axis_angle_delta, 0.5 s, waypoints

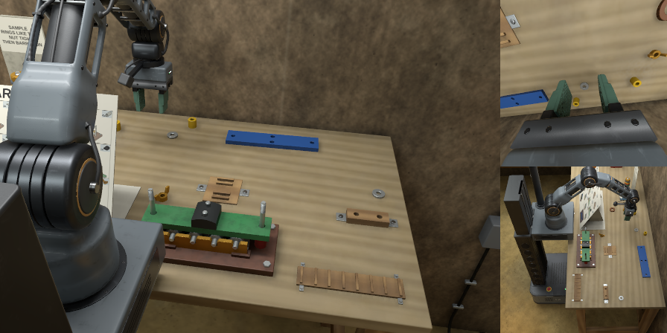R 557 33 992, -12 0 -99, 1 100 0, 46. Base. Camera -349 -308 1522, 80 9 -60, 13 -99 3

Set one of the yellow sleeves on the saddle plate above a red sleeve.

position: 9.2 14.5 -9.3; rotation: 0.00 -1.00 0.02 6.4
base: 0.0 0.0 0.0
